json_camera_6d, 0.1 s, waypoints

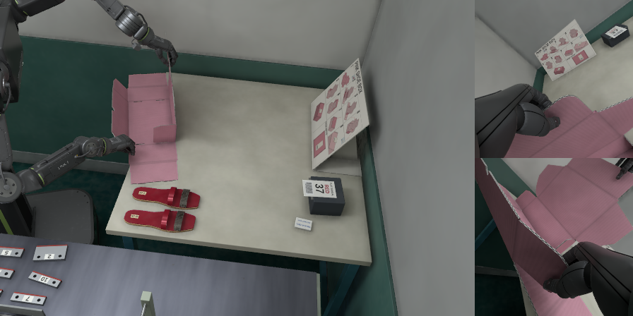R -413 -28 1682, 27 48 83, 68 -71 19, 0, tips 14 35 104, 19 46 106, 4 45 105, -11 39 102, -23 41 92. L -255 -337 1596, 3 69 73, -97 21 -15, 0, tips 13 -45 101, 17 -55 104, 3 -56 105, -11 -58 102, -24 -59 92. Base. Camera 2045, 6 -70 -71
{"right": {"position": [-0.413, -0.028, 1.682], "rotation": [-0.682, -0.515, 0.519, 0.680, -0.709, 0.189], "gripper": 0.000, "thumb": [0.014, 0.035, 0.104], "index": [0.019, 0.046, 0.106], "middle": [0.004, 0.045, 0.105], "ring": [-0.011, 0.039, 0.102], "little": [-0.023, 0.041, 0.092]}, "left": {"position": [-0.255, -0.337, 1.596], "rotation": [0.255, 0.698, -0.669, -0.966, 0.205, -0.155], "gripper": 0.000, "thumb": [0.013, -0.045, 0.101], "index": [0.017, -0.055, 0.104], "middle": [0.003, -0.056, 0.105], "ring": [-0.011, -0.058, 0.102], "little": [-0.024, -0.059, 0.092]}, "base": [0.000, 0.000, 0.000]}

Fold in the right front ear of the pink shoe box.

{"right": {"position": [-0.403, -0.039, 1.686], "rotation": [-0.745, -0.463, 0.480, 0.626, -0.734, 0.264], "gripper": 0.000, "thumb": [0.016, 0.063, 0.090], "index": [0.016, 0.027, 0.096], "middle": [0.004, 0.038, 0.101], "ring": [-0.011, 0.039, 0.102], "little": [-0.023, 0.041, 0.092]}, "left": {"position": [-0.255, -0.335, 1.599], "rotation": [0.261, 0.697, -0.668, -0.965, 0.202, -0.167], "gripper": 0.000, "thumb": [0.016, -0.061, 0.092], "index": [0.017, -0.046, 0.102], "middle": [0.004, -0.045, 0.101], "ring": [-0.011, -0.054, 0.101], "little": [-0.023, -0.056, 0.092]}, "base": [0.001, -0.001, 0.000]}
